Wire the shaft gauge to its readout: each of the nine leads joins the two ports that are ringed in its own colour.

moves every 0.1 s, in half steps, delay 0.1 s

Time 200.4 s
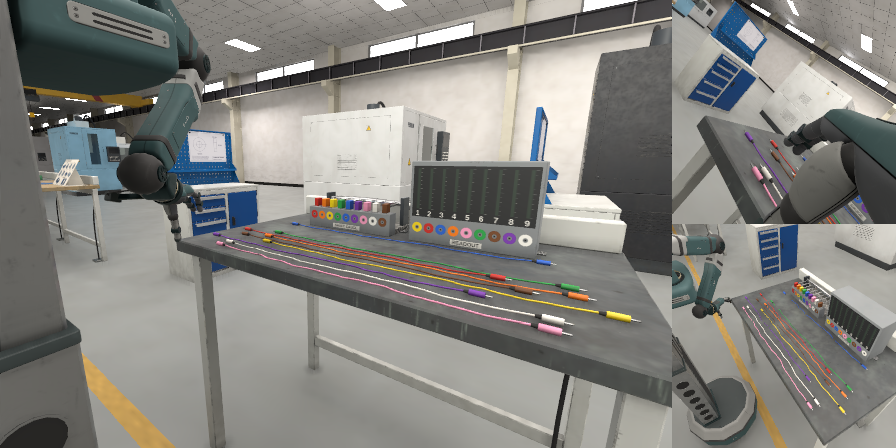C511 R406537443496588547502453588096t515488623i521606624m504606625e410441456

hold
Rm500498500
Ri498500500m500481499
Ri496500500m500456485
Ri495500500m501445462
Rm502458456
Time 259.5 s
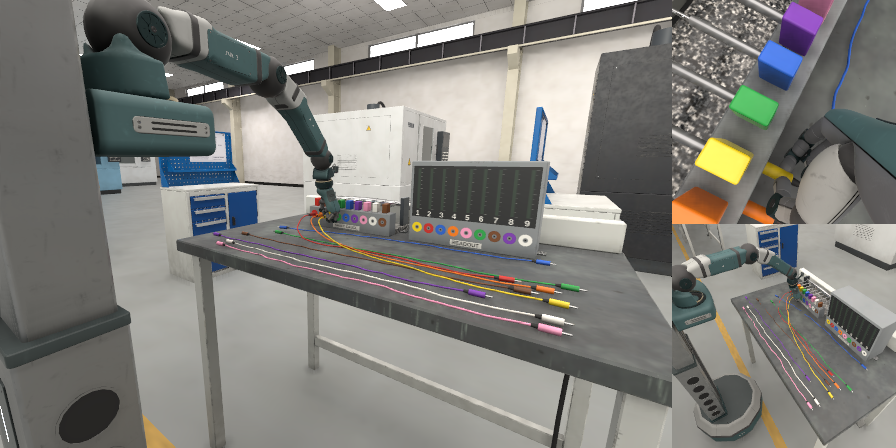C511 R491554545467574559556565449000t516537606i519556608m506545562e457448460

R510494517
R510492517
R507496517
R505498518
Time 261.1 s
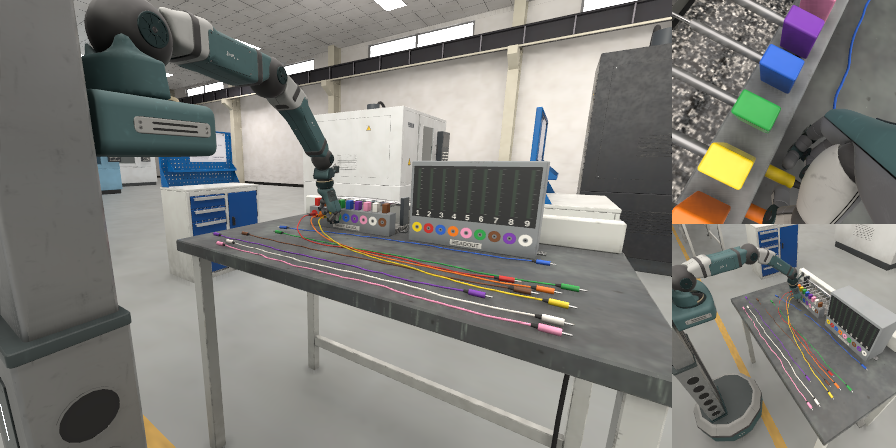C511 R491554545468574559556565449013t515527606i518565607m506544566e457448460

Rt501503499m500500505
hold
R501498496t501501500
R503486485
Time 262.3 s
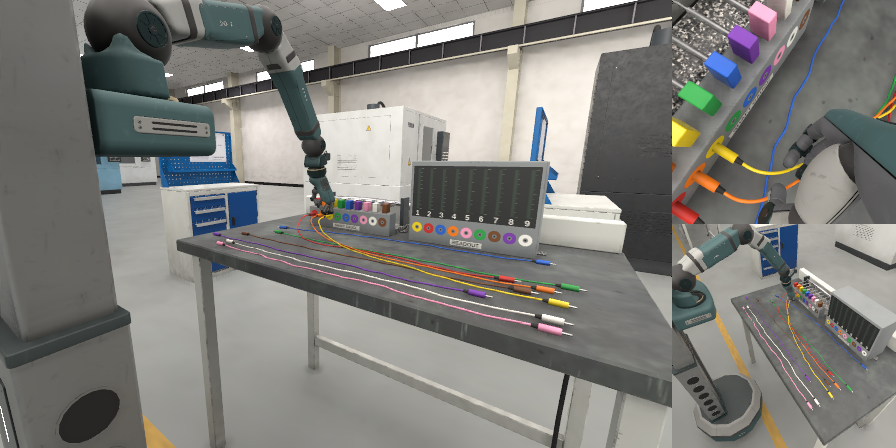C511 R484543529464574557565564458011t518528607i517566607m506543574e456421455

R477504494504466488500
R477504494505466486500
R477504494506468487500
R477504494505468486500
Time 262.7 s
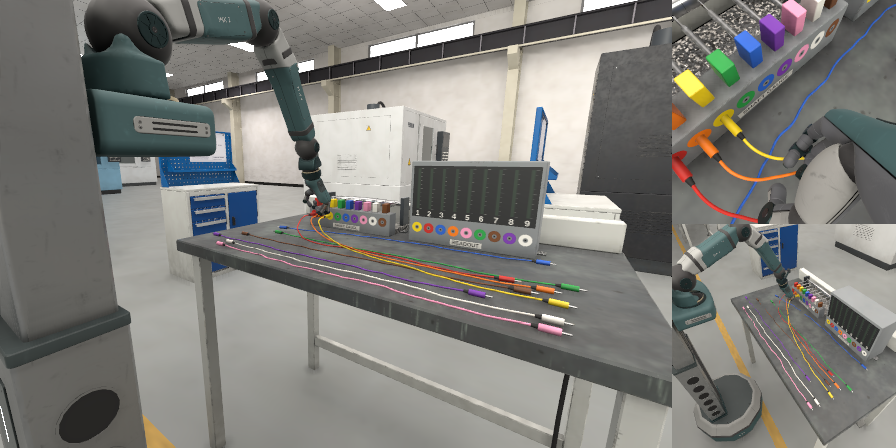C511 R479544527457575550578558479011t518528607i517566607m506543574e454419455

R479504492505468486500
R479504492506468485500
R477504494506468485500
R477504494504468483500
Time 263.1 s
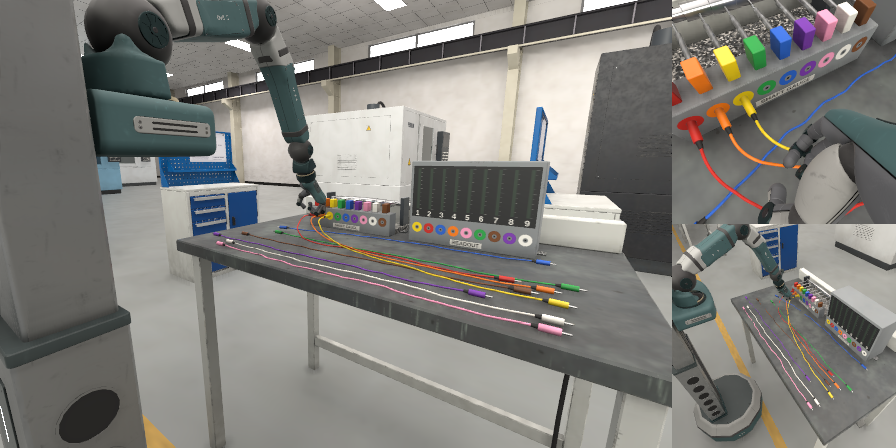C511 R474545525455578543587549502011t518528607i517566607m506543574e452417455

R477504494504468483500
R479504495504468483500
R479504495504470483500
R477504494504470483500
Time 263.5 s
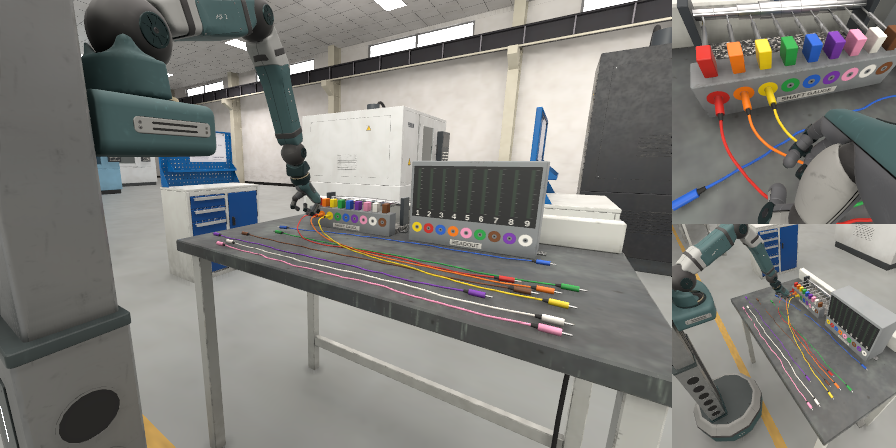C511 R469546524455583534589538525011t518528607i517566607m506543574e451416455

R477504494504468481500
R476504496504468481500
R476504496504470481500
R476506493504472481500
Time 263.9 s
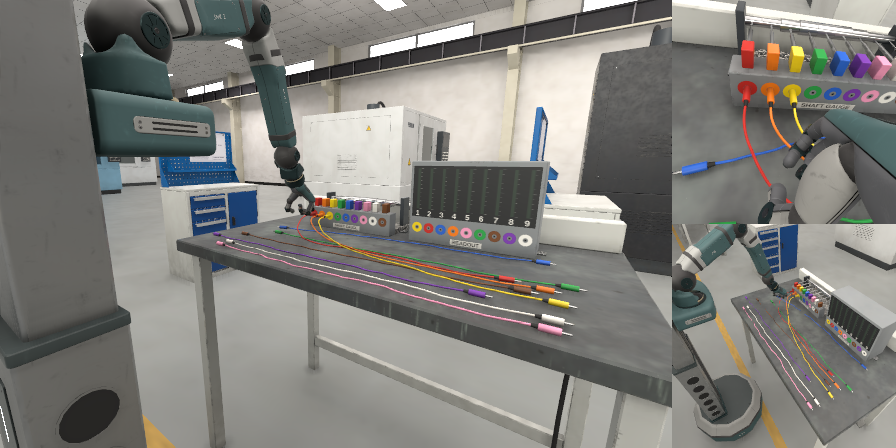C511 R465547522461588526585524547011t518528607i517566607m506543574e449416456

R476508493504472481500
R473514493504472481500
R472520495503474482500
R471524492501476484500
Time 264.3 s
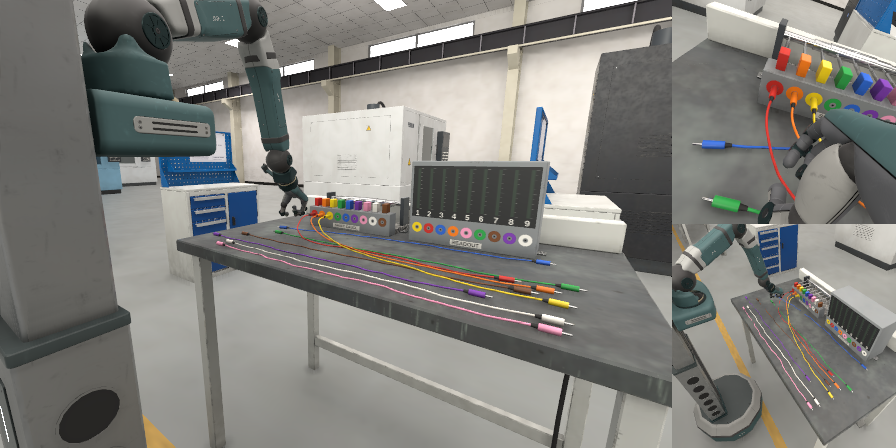C511 R460549520469593521575510566011t518528607i517566607m506543574e446417457

R474524492503478485500
R479518495502484490500
R485512497502490494500
R492506497
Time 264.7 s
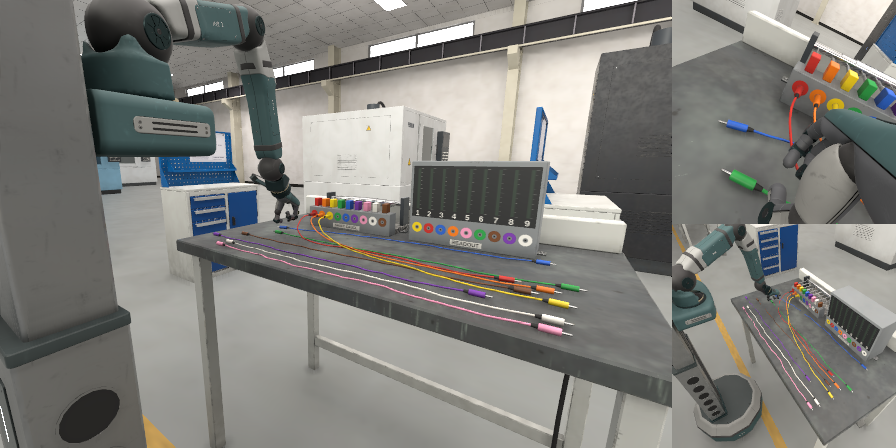C511 R455554519476595518564501577011t518528607i517566607m506543574e444420459

hold
R500500500500500500500
hold
R499502502
R492516511500498500500
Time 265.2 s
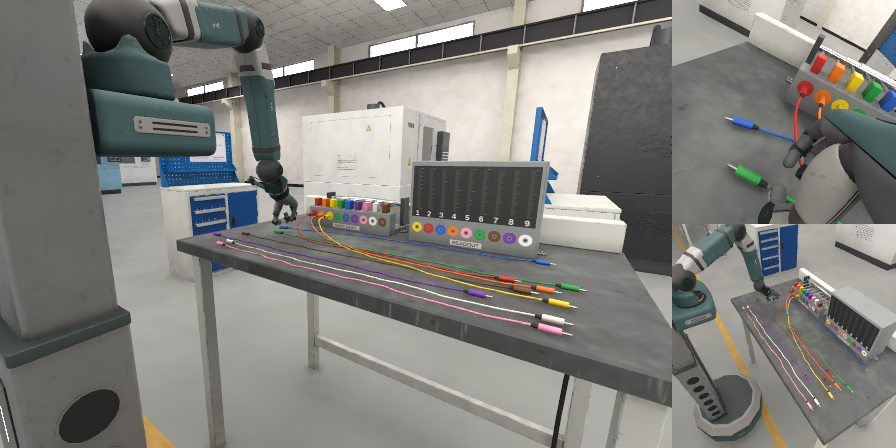C511 R454555518477596518562500578011t518528607i517566607m506543574e444421460

R485530519500496500500
R484538520500496500500
R487538518500496500500
R493532510
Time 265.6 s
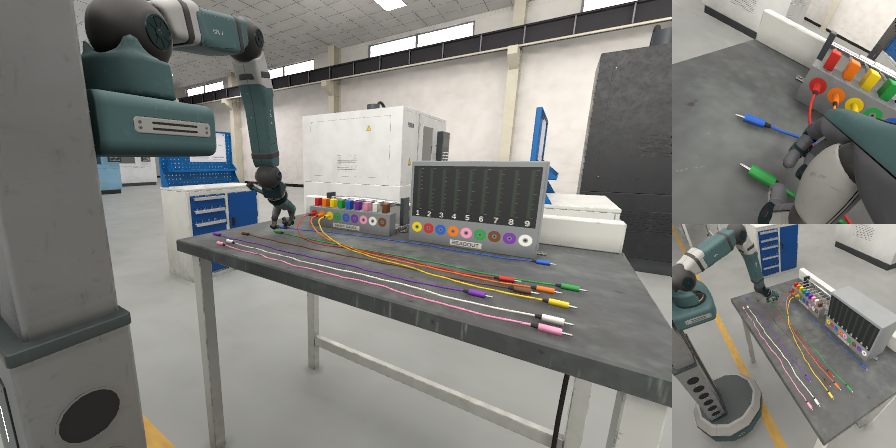C511 R451560522477596518560500580011t518528607i517566607m506543574e442427462

R498522503t500504500i500495500
R500512500
R500506500t500504500i501495500
Ri501495500
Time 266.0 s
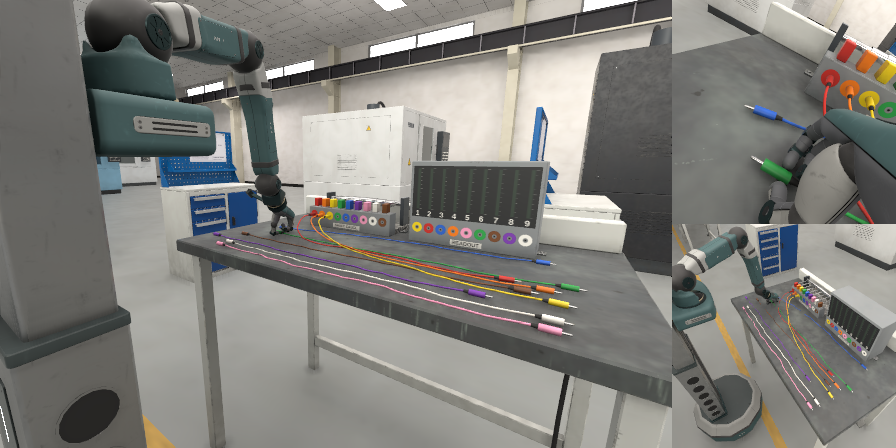C511 R451565523476596517560500580007t518531606i518562608m506543574e442432464

Ri501495500
Rt499502500i500495500
Rt499503500i500495500
Rt500501500i500499500
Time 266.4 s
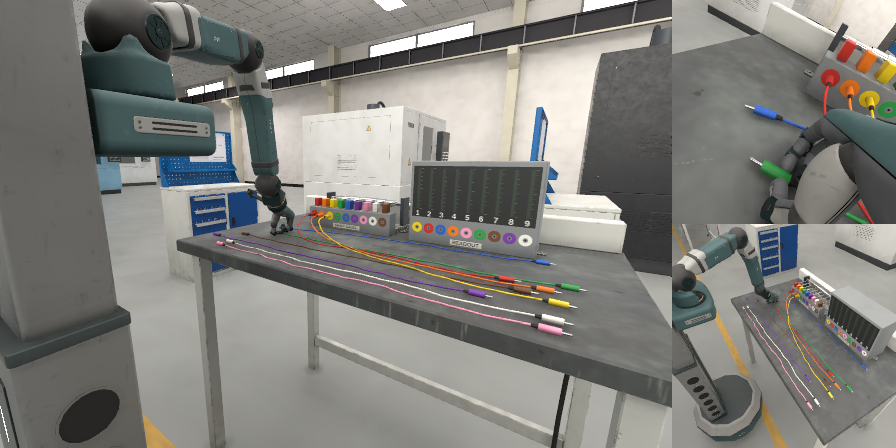C511 R451565523476596518560500580003t518533606i519557608m506543574e442432464

Rt500504498i501496498m500500498
Rt501508496i502493495m500500497
Ri502492495m500500497
Rt500509496i501491496m500500497
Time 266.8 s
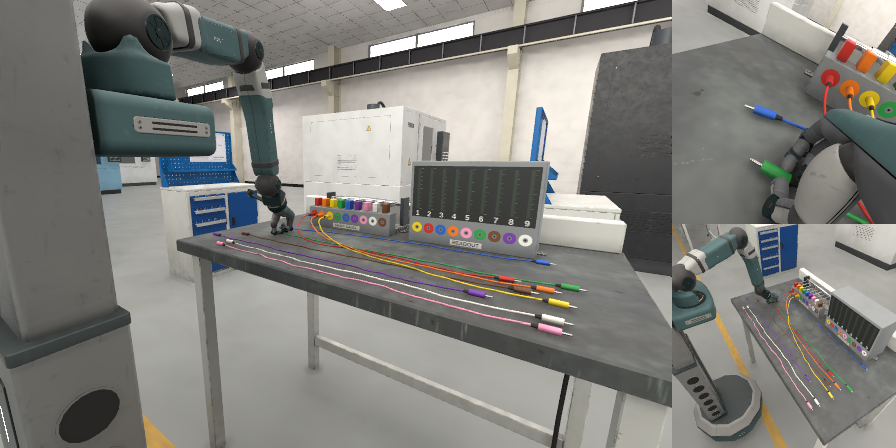C511 R451566523477596518560500580000t518534605i519556607m507544572e442432464

Rm500500497
Rm500500497
R500500500t501509496m500500497
R498488499
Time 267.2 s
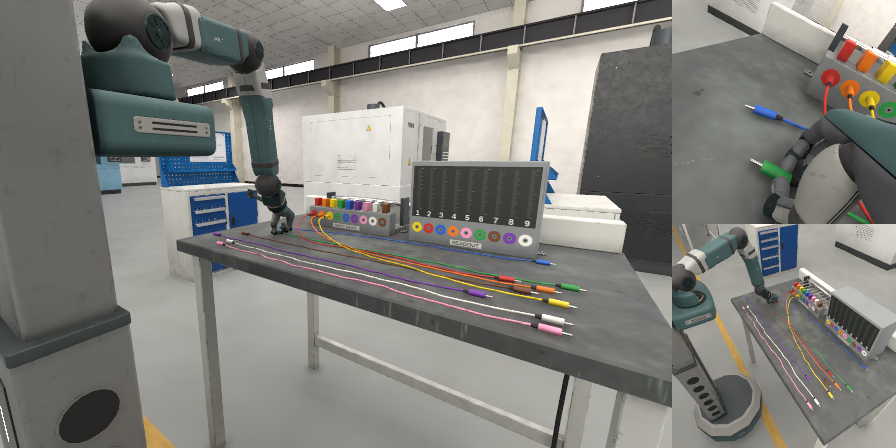C511 R451566523477596518560500580000t518535605i519555607m507544568e442432464

R498478499t501508496m500500497
R500474500t501505498i501494497m500500497
R501480498t501503499i501496498
R502488501m500501498
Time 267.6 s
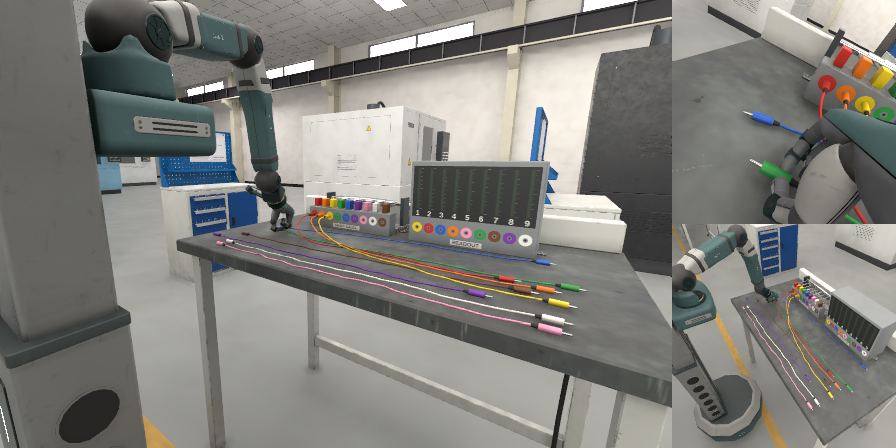C511 R450562523476596518560500580000t518535606i519556608m507544565e442429463

R500496500
Rt500504498m500501499
hold
R498494499
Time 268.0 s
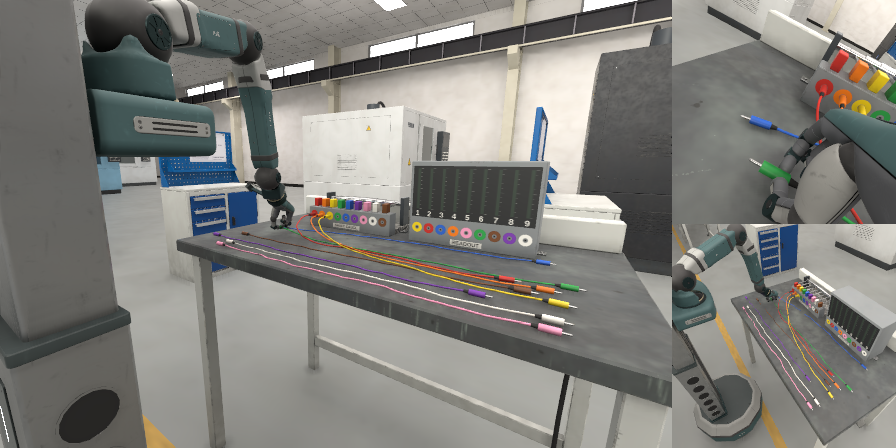C511 R451560523476596518560500580001t518534606i519556608m507545563e442427463

R498476496
R494460484
R483462451
R475474427499502502500
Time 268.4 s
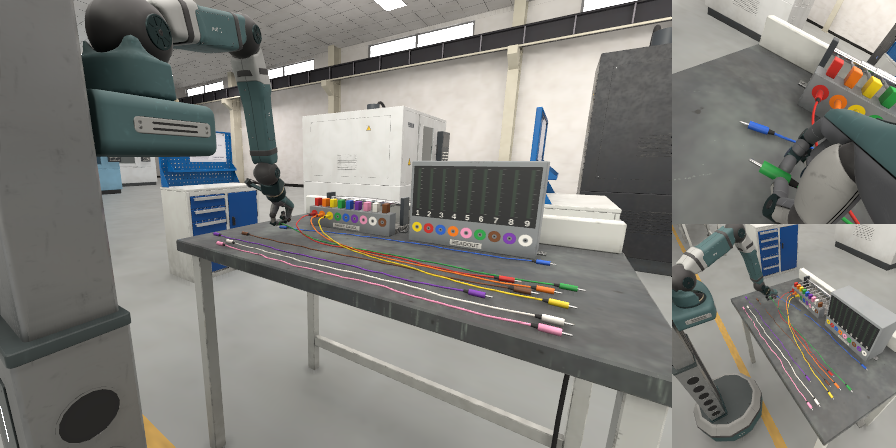C511 R450556521476596518560500580001t518534606i519556608m507545563e441422461

R480486423498512510500t501505497i501495497
R491492435496522517500t501506497i501494497
R502496455495526521500t501507496i501493496
R509498470495528521500
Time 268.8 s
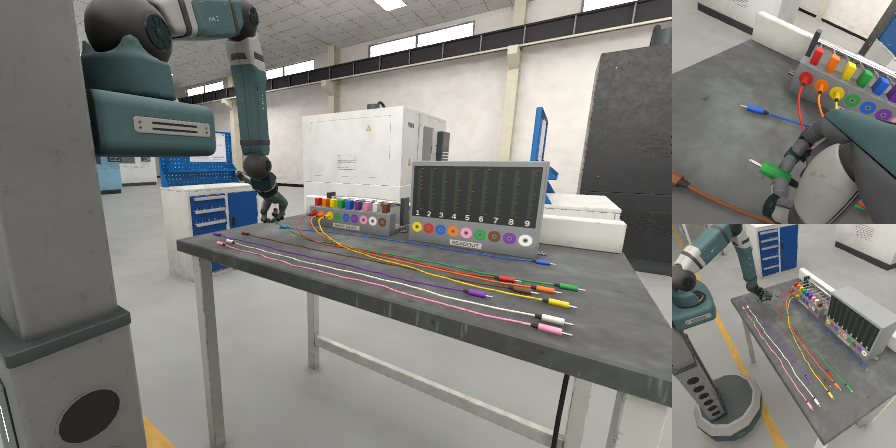C511 R446551506471594519566505575001t518534606i519556608m507545563e441415458

R513498478495530521500t500504498i500496498
R515496479493530520500t500503499
R515496479495530518500i501496498
R515498479495530518500
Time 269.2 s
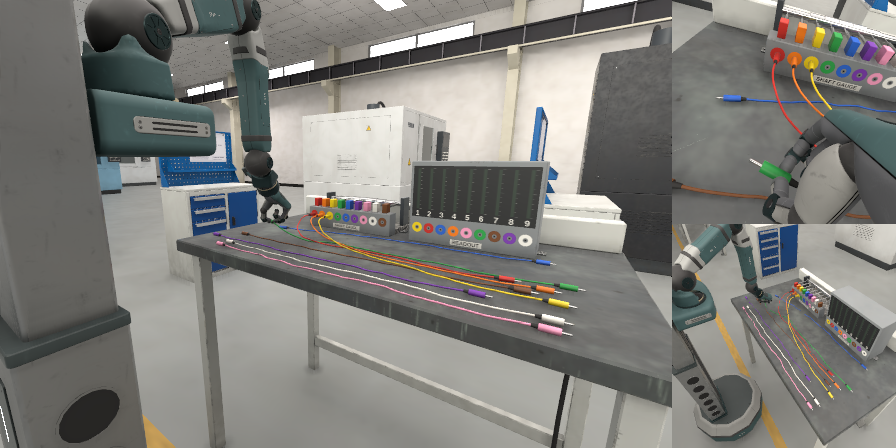C511 R448551500462590523579519558001t518535606i519556608m507545563e443412456

R515498479495530518500
R515496479496530517500
R515496479496532517500
R515496481496532517500
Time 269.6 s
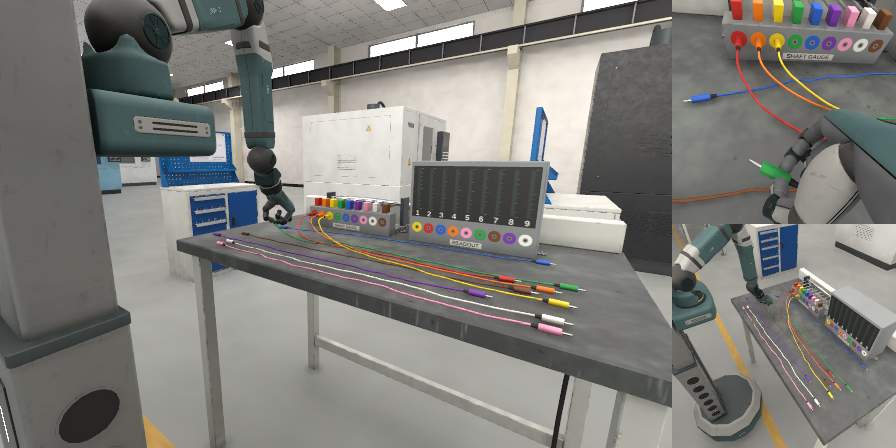C511 R451550496456585529587533538001t518534606i519556608m507545563e446410454

R517496485494532515500
R523496494494532515500
R533494506495532514500
R541494519495532514500
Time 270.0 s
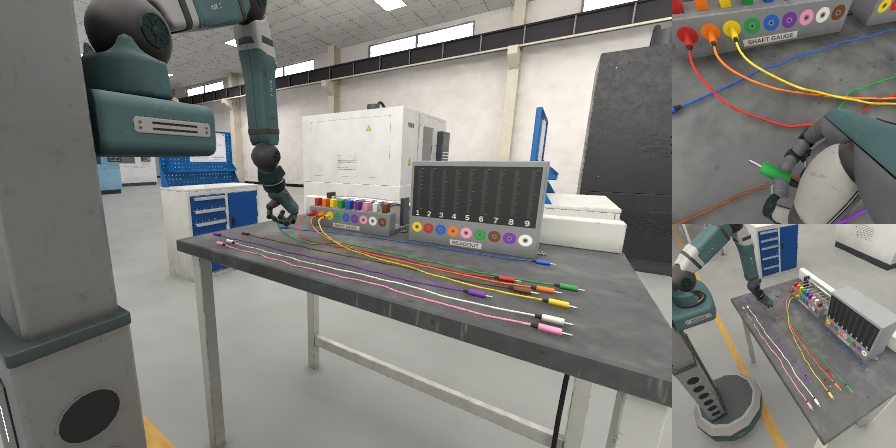C511 R455549493453580538588545514001t518534606i519556608m507545563e448408452

R547494530495532514500
R555494541495534514500t501504498
R561494549496534512500t501505497i501495497
R563494553496532512500t501506497i501494497
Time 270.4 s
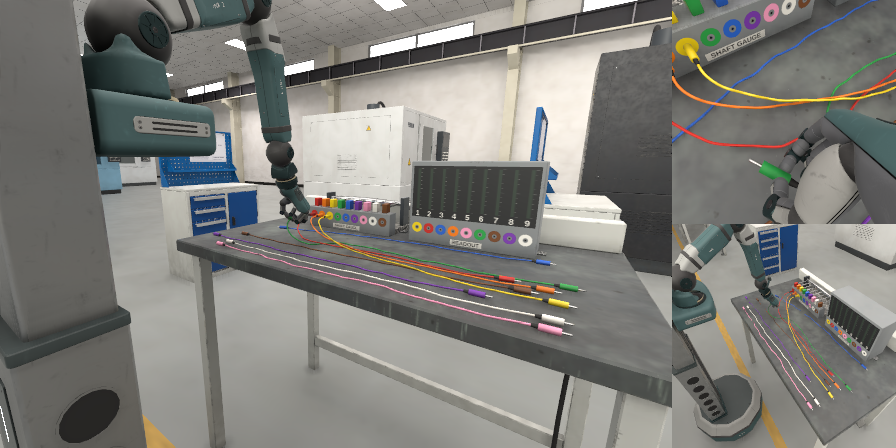C511 R464547500456576547583554490001t518534606i519556608m507545563e451409451

R566496556495532511500t501507496i501493496
R567502558495532511500t501508496i501492495
R565512565495532511500t501509496i502491495
R559520566496530509500i502491495
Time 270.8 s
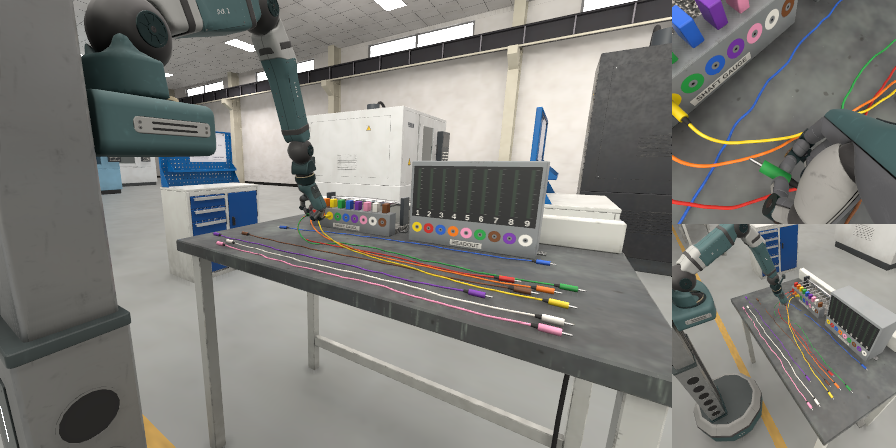C511 R478547513461574554573561468001t518535606i519556607m507545563e456415452

R551528560497524508500t501510495i502490495
R541528550498516503500
R530520538499508502500
R520510524500504500500
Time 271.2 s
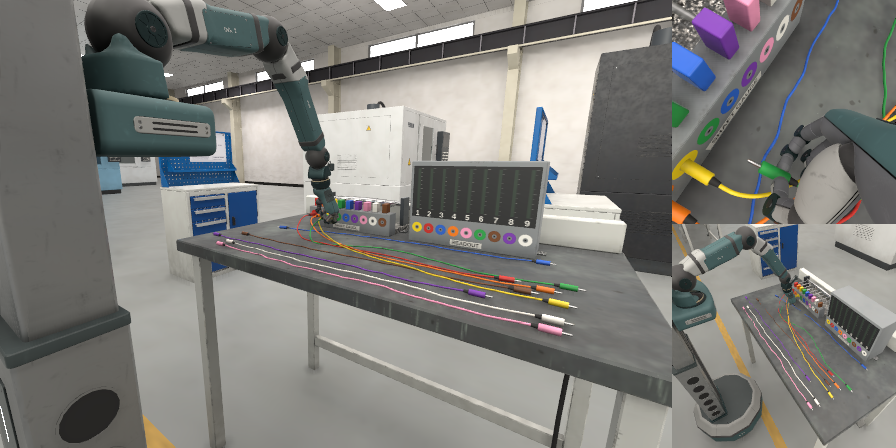C511 R490552527467574558562564454000t518535606i522555608m507545563e459429456

R509504511
Rt502508496i498493496
Rt502505498i497495498
Ri497496498
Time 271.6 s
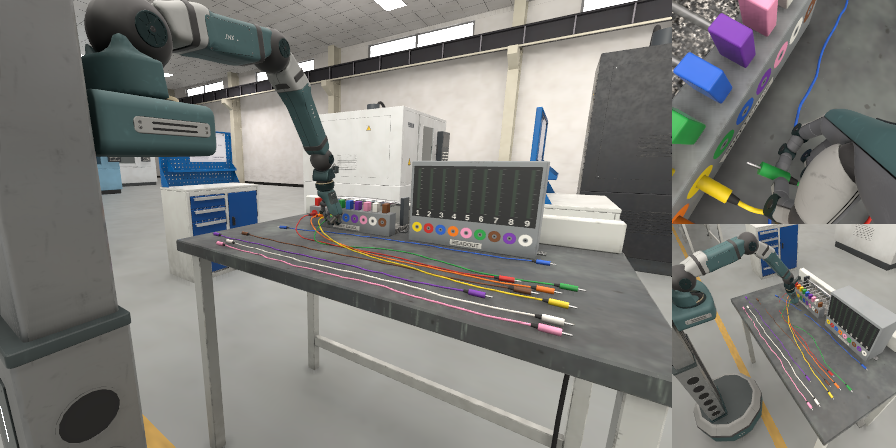C511 R492554531467574559561564453000t517535606i522555608m507545563e460434457

R501498498500502500500
Rt501505498
R500500500
hold
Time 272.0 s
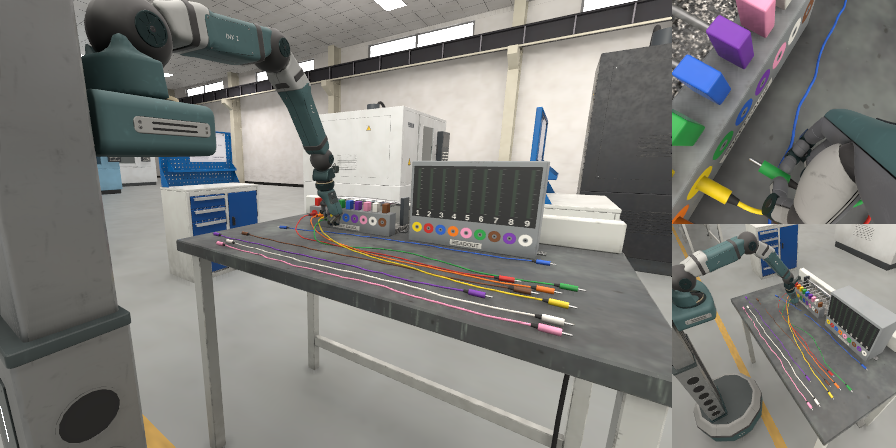C511 R492554530468574559560564453001t519534606i519556608m507545563e460433457

R502500504496500502500
R509500511488502506500
R513500516488502506500
R513500519
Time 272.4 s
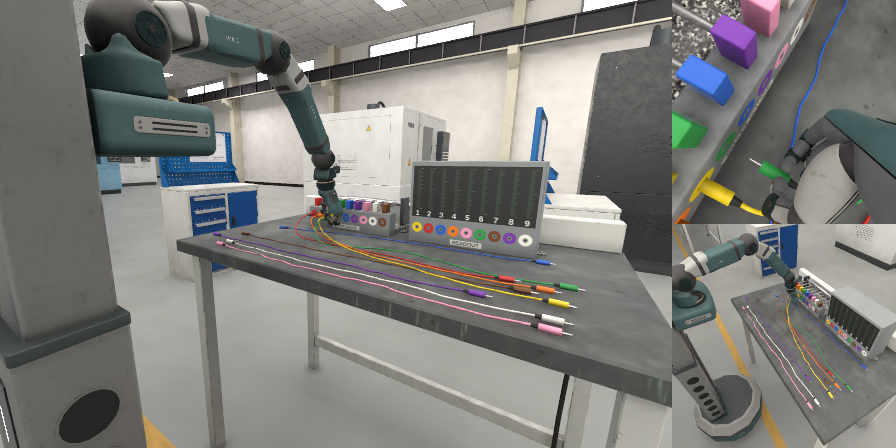C511 R493554532466575557558564450001t519534606i519556608m507545563e460436457

R511500515499500502500
R508500510
R505500506
R504500505
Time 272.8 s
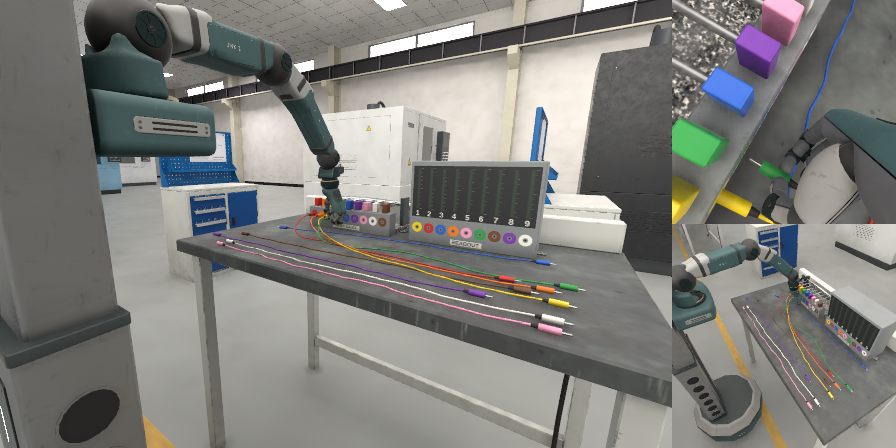C511 R495554535465576554557563448001t519534606i519556608m507545563e461441458

R504498505
R504500505
R504500505
R504500505
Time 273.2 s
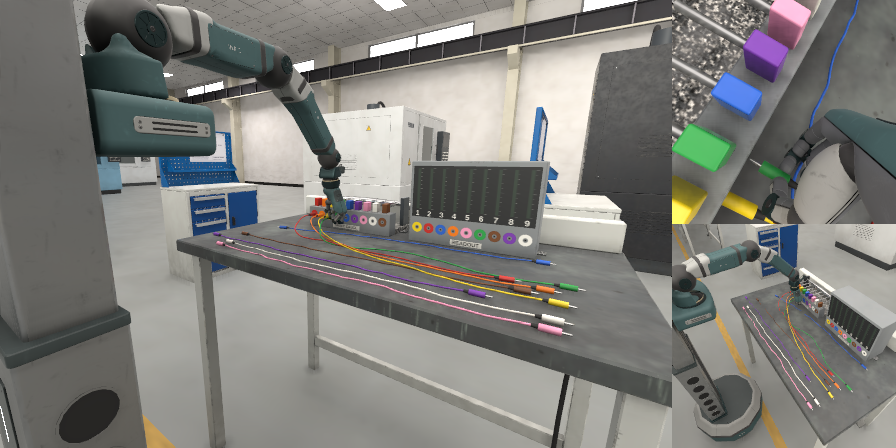C511 R496554536465576554557563448001t519534606i519556608m507545563e461443458

hold
Ri501494497
Rt501507497i501493496
R502500504500500500500t501508496
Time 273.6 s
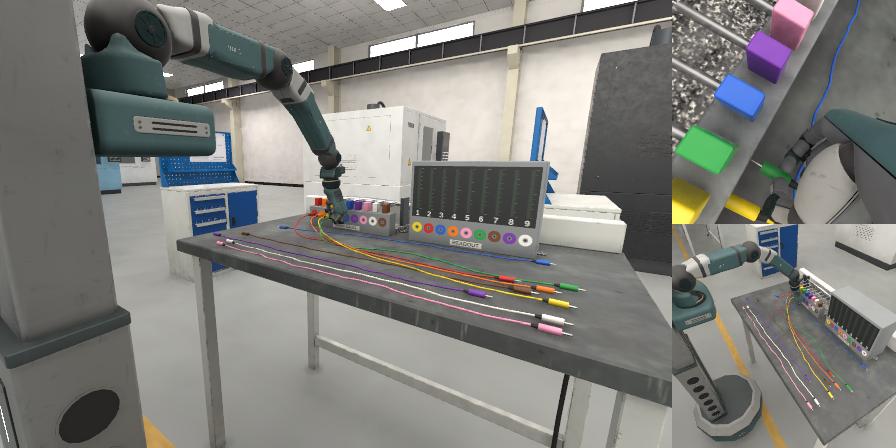C511 R496554536465576555557563448001t518534606i519556608m507545563e461444458

Rt501509496i502491495
Ri502491494
R500498500t502510496i502490494
R498498496
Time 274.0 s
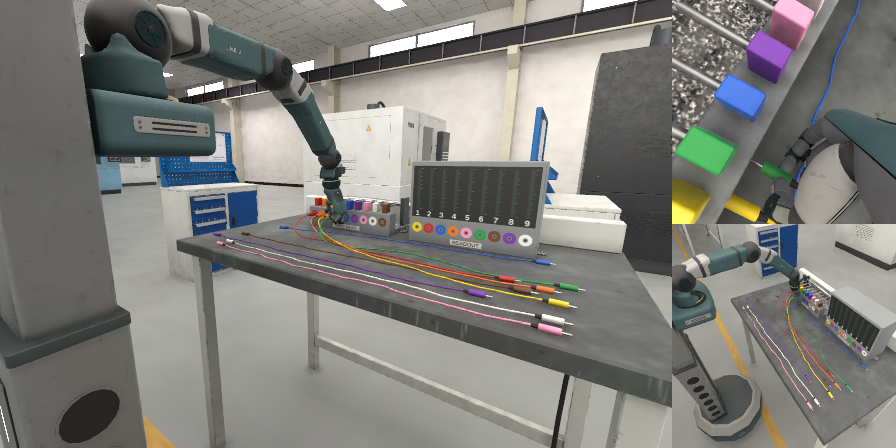C511 R496554536465576555557563448000t518535606i519555608m507545563e461444458

R495500494
R492500490t501506497i501493496
R494500491t501504498i501495497
hold
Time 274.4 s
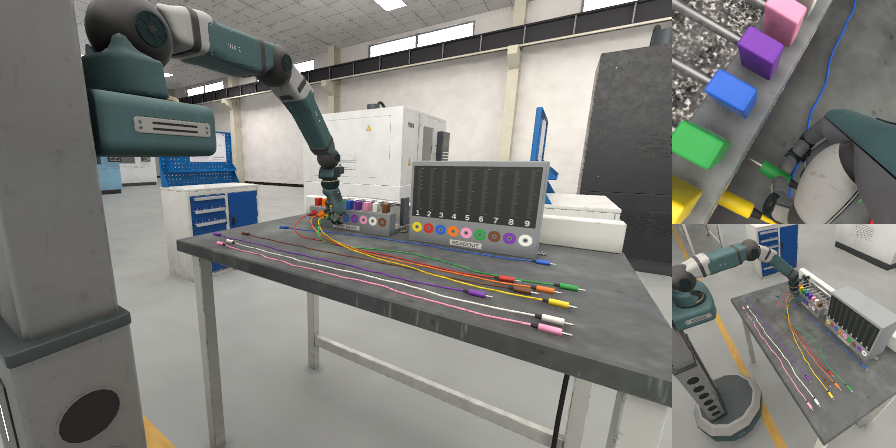C511 R495554535465576555557563448000t518535606i519556608m507545563e461442458

hold
hold
R500500500504500498500
R500500500508498496500
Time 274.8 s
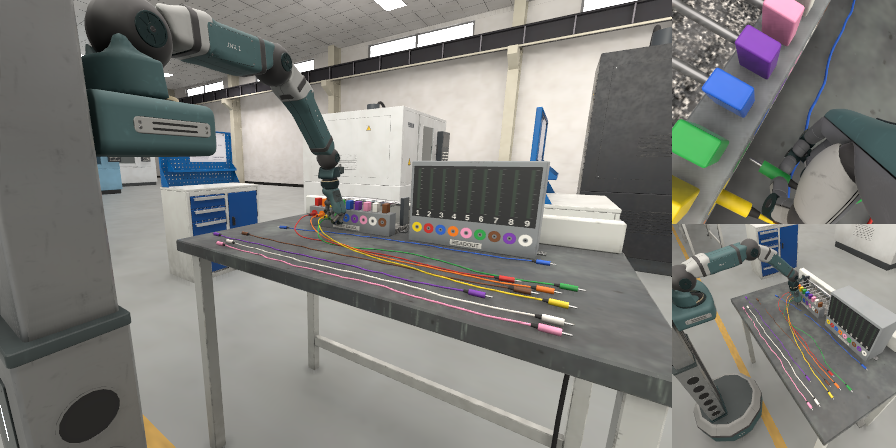C511 R495554535465576555557563448001t519534606i519556608m507545563e461441458

R502498501509496494500
R502498501508496496500
R502500501508496496500
R500500503506498495500
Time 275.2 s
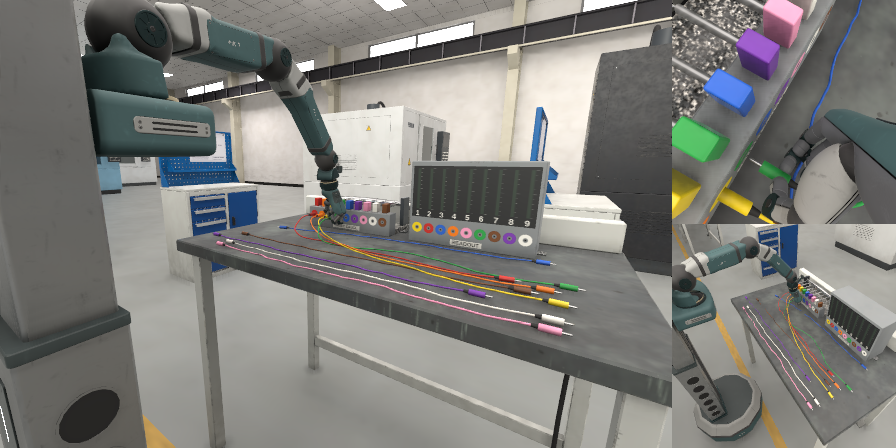C511 R495554535467574559561564453001t519534606i519556608m507545563e461439458

R500500500504498498500
hold
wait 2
R500502500
R502502501
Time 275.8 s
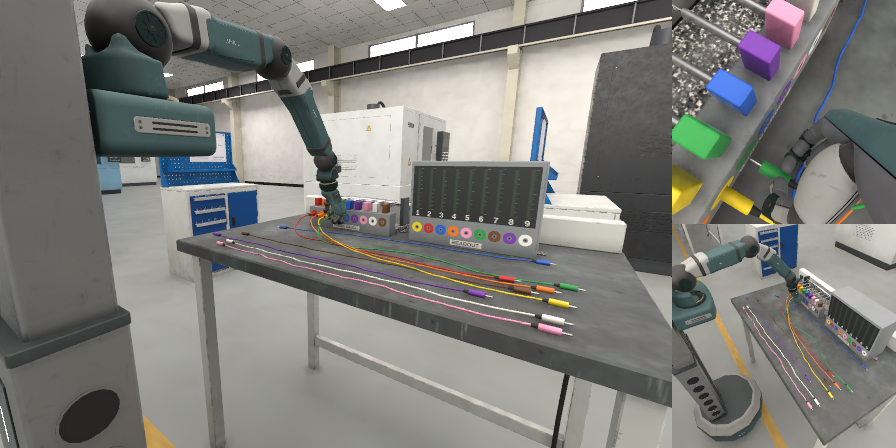C511 R496554535467573560563564456001t519534606i519556608m507545563e461438457

R503500502499500502500
R505500503
R504500505500500500500
R504500505
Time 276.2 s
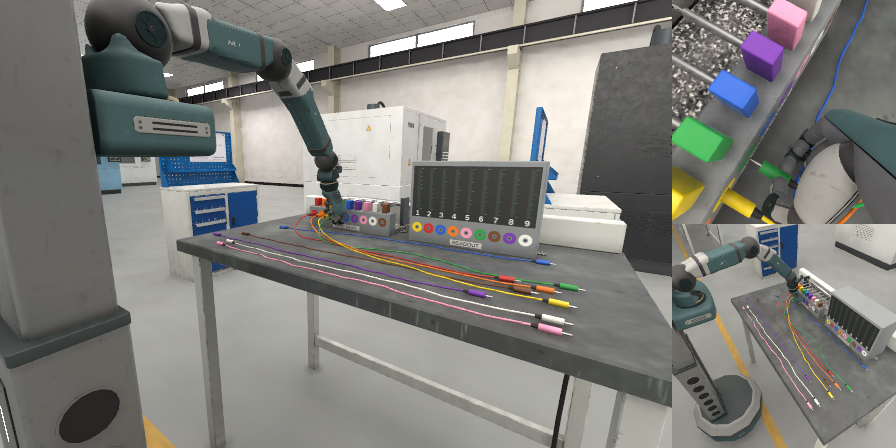C511 R496554536467573560562564455001t519534606i519556608m507545563e461439457

R504498505
R504500505
hold
hold
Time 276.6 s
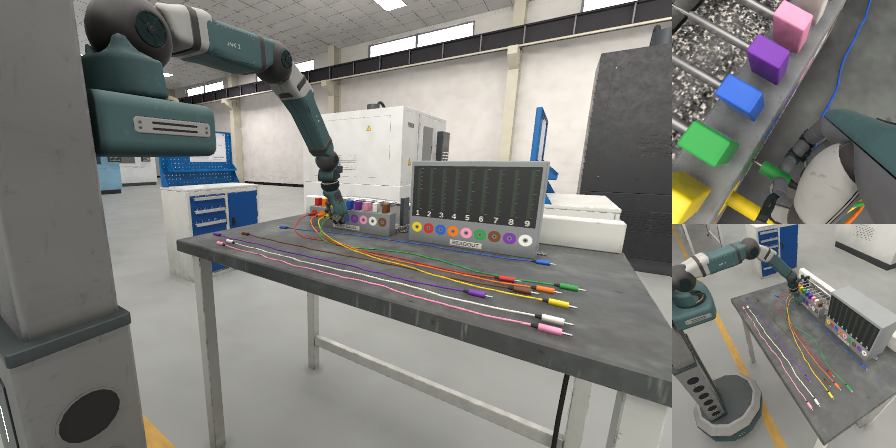C511 R497554537467573560563564455001t519534606i519555608m507545563e461440458

hold
Rt500507497i501492496m500500501
R502498501t501512494i503489493
hold
Rt502513494i503488493
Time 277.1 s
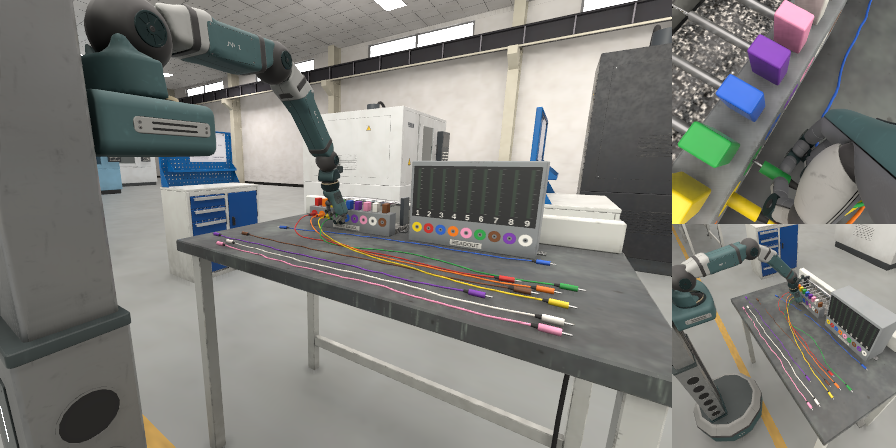C511 R497554537467573560563564455000t518535606i519555608m507545563e461440458

Rt501512494m500500499
hold
R502500504t501513493i503486491
R504500505t502512494i503488492
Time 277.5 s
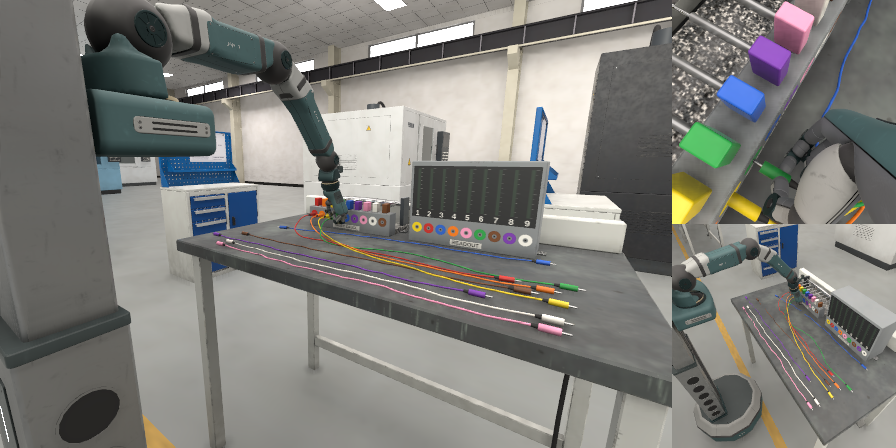C511 R497554537467573560563564455000t518535606i519555608m507545563e461440458

R504500505t502515492i503485490
R504500508t502517490i504483488
R504500508t502520488i504481486
Rt503522486i505479484
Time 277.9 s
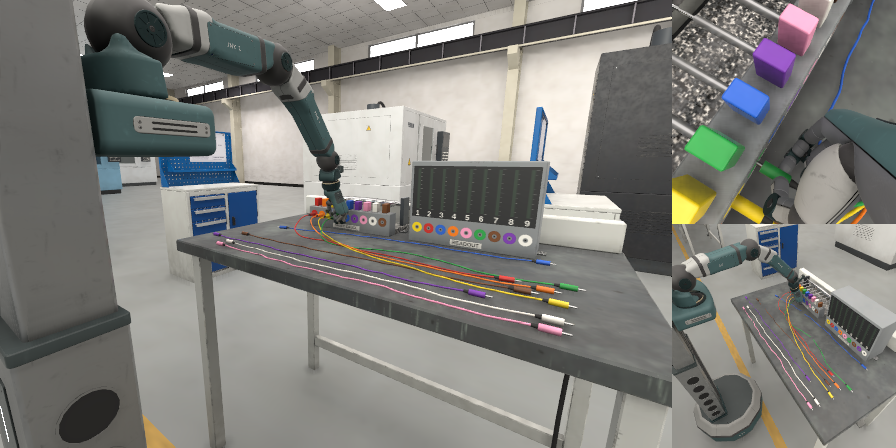C511 R498554538467573560563564455000t518535606i519555608m507545563e461441458

R504498505t504524485i506477482
Rt504525483i506476480
hold
hold
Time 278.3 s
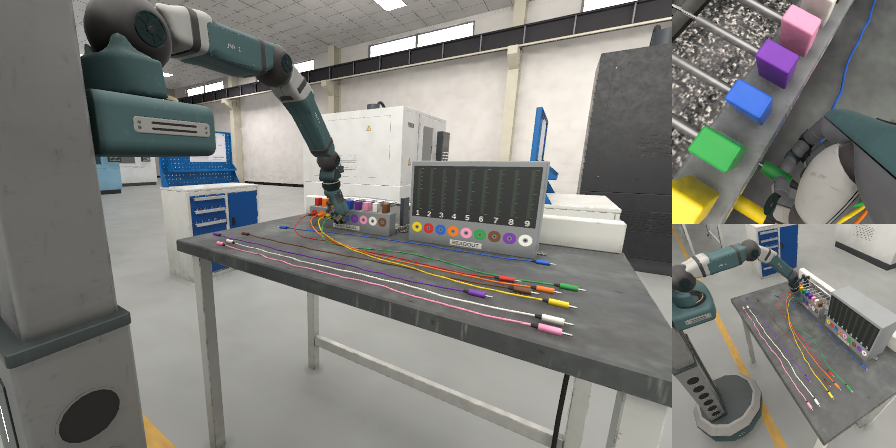C511 R498554538467573560563564455000t517536606i519555608m507545563e461442458

R504500508
R508500510
R508500513
R510500514
R510500514
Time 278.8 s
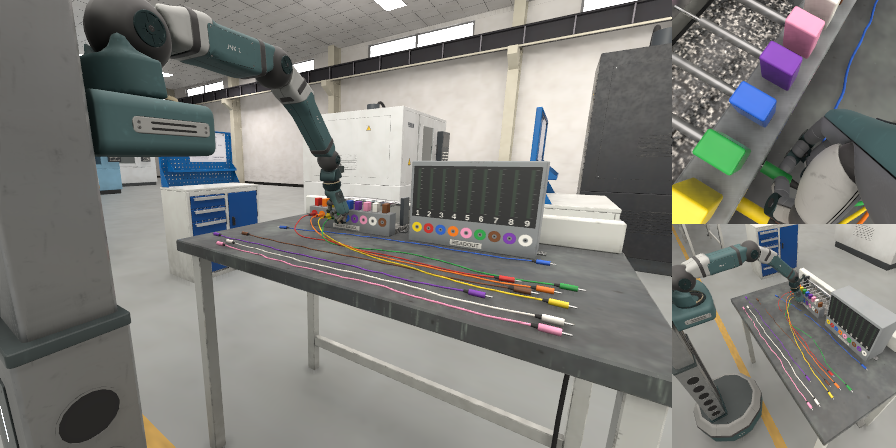C511 R498554539467573560563564455000t517536606i519555608m507545563e461443458

R510498517
R510496517i506477481
R509494518
R508496520
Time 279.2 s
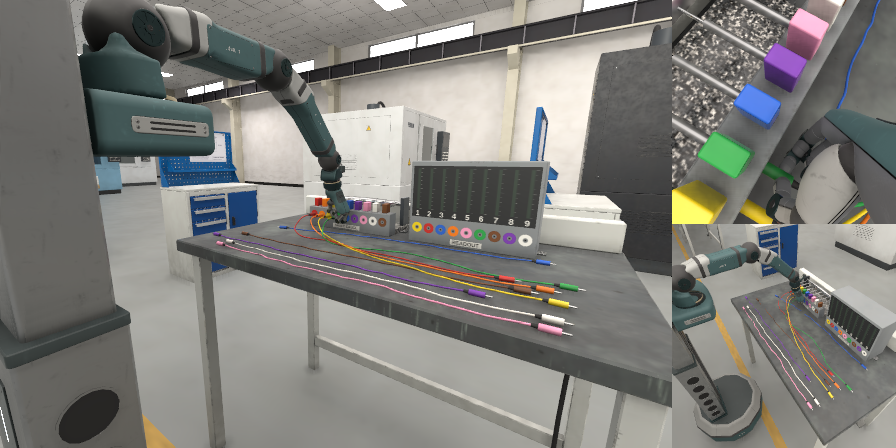C511 R499554540467574559562564455000t516536606i519556608m507545563e461445458

R506500519
R507502517
R510504517
R511502515
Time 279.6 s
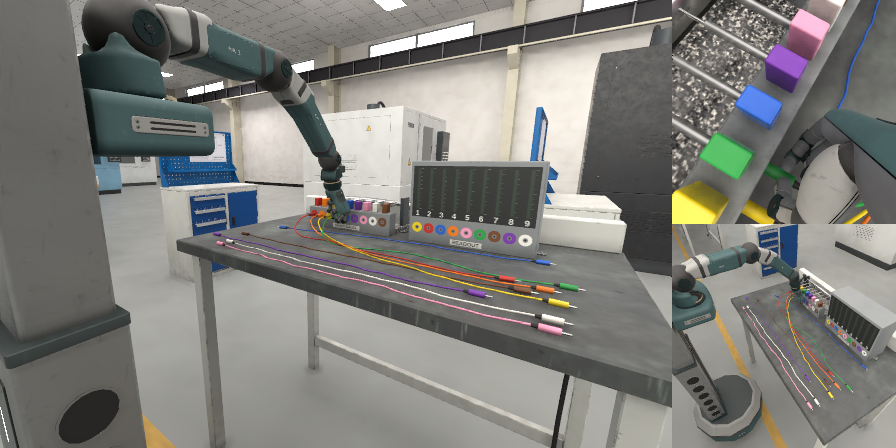C511 R499554540467573559562564455000t515536606i519556608m507545563e461445458

R512500514t505519488i504481486
R507500507t502507497i502493496
R502500504t501499500i500501500
R499502502t500497500i499503500
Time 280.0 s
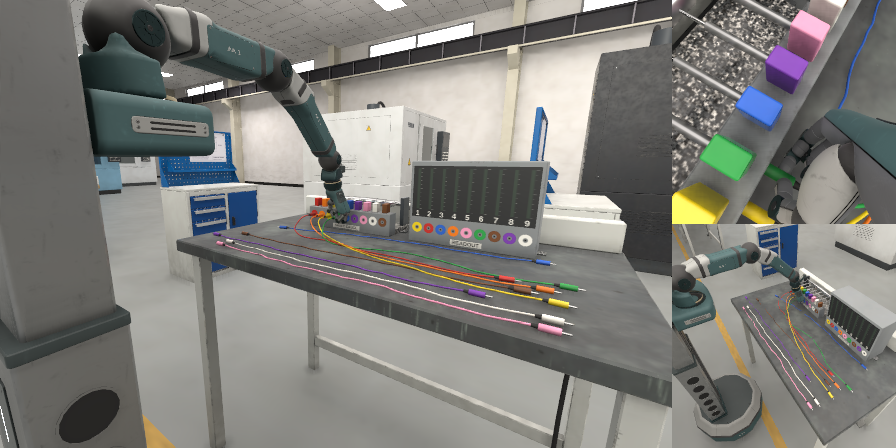C511 R499554540468573560562564455000t514536606i519555608m507545563e462445458

R498502499t500495502i499505500
R497502498t501490500i498511499m500499505
Rt503490500i499509499m500498507
Rt503497500i499505500m500498508
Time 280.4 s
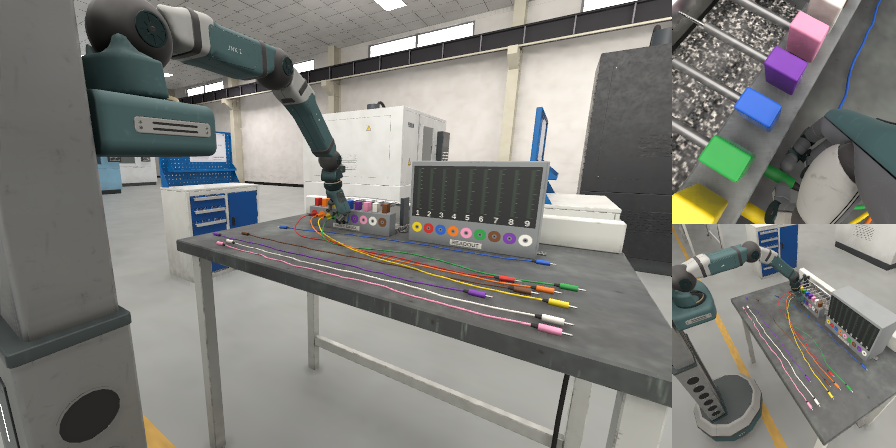C511 R499554540468573560563564455008t514530607i518561608m507544564e462443458

Rt502502500m500500506
Ri500499500m500501505
hold
R500498497
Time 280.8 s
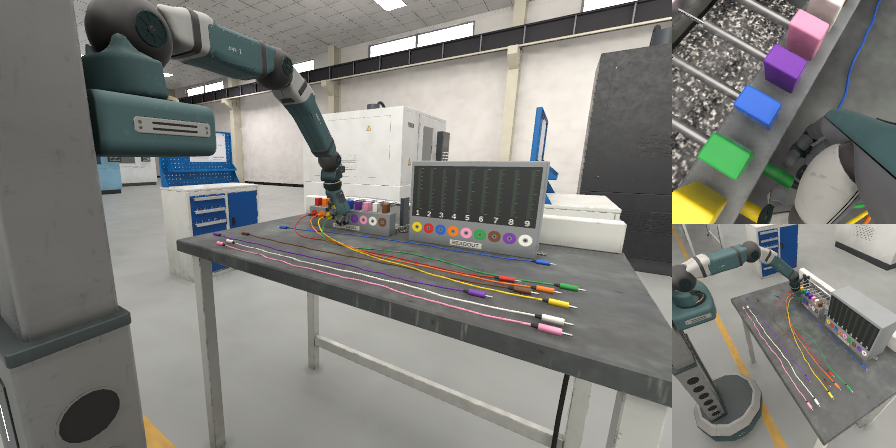C511 R499554540467573560563564455013t517527606i517566608m507543572e461443458

R503486485
R505474472500502500500
R496464461
R484462453
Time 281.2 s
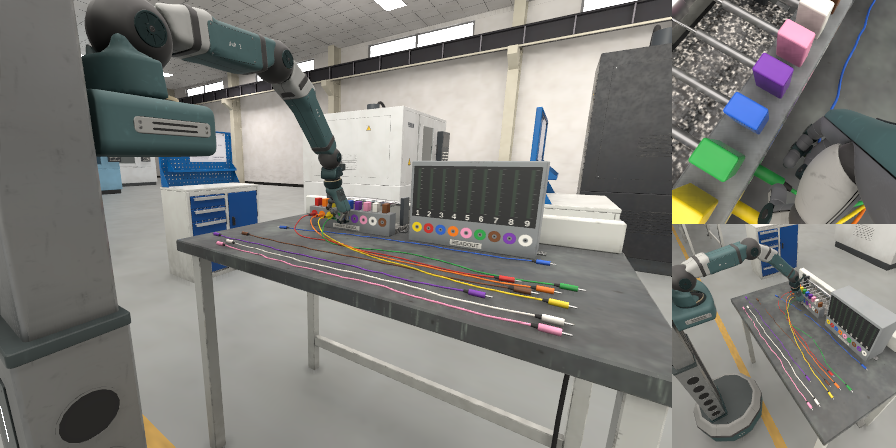C511 R499551537468573560562564455012t517528606i517566608m507544574e462438457

R472464453500492497500
R461472461502482494500
R463484479504474491500
R470496498502470490500
